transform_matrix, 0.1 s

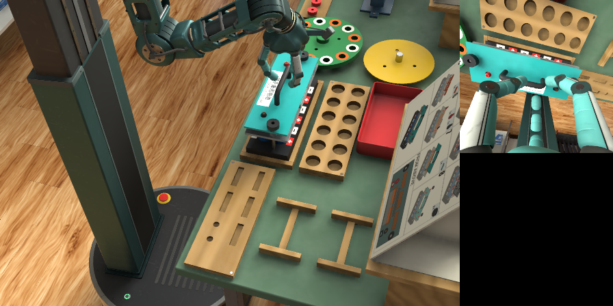R 378 59 178, 0 1 -100, -40 -92 -1, 37, tips 0 -27 152, 23 13 152, -23 13 152. Base. Camera 563 -1014 1114, -21 64 -74, 97 22 -8
matrix: 0.918 -0.396 0.004 0.378 -0.396 -0.918 0.008 0.059 0.001 -0.009 -1.000 0.178; gripper: 0.037; thumb: 0.000 -0.027 0.152; index: 0.023 0.013 0.152; middle: -0.023 0.013 0.152
base: 0.000 0.000 0.000

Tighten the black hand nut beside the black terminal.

matrix: 0.941 -0.339 0.001 0.373 -0.339 -0.941 -0.003 0.012 0.002 0.003 -1.000 0.166; index: 0.023 0.014 0.152; middle: -0.022 0.013 0.152
